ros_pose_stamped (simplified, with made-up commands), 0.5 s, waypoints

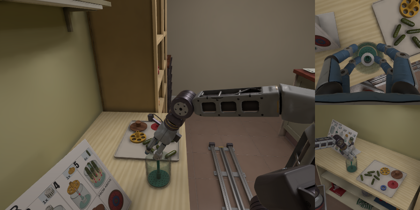R 721 158 155, 43 16 -89, 37 -93 1, 43, tips 18 -30 146, 18 29 147, -18 23 150, -18 -23 150. Base. Camera 271 539 626, 68 -60 -42, -67 -74 -3
pose: {position: {x: 0.7212, y: 0.1577, z: 0.1553}, orientation: {x: -0.954, y: -0.182, z: -0.236, w: 0.040}}
gripper: {position: 0.0434}
thumb: {thumb_x: 0.0184, thumb_y: -0.0300, thumb_z: 0.1463}
index: {index_x: 0.0184, index_y: 0.0294, index_z: 0.1466}
middle: {middle_x: -0.0184, middle_y: 0.0235, middle_z: 0.1496}
ring: {ring_x: -0.0184, ring_y: -0.0235, ring_z: 0.1495}
base: {forward: 0.0000, left: 0.0000, turn_left: 0.000}

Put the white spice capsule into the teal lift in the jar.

pose: {position: {x: 0.7202, y: 0.1577, z: 0.1236}, orientation: {x: -0.954, y: -0.182, z: -0.236, w: 0.040}}
thumb: {thumb_x: 0.0184, thumb_y: -0.0297, thumb_z: 0.1463}
index: {index_x: 0.0184, index_y: 0.0295, index_z: 0.1466}
middle: {middle_x: -0.0184, middle_y: 0.0169, middle_z: 0.1482}
ring: {ring_x: -0.0184, ring_y: -0.0170, ring_z: 0.1482}
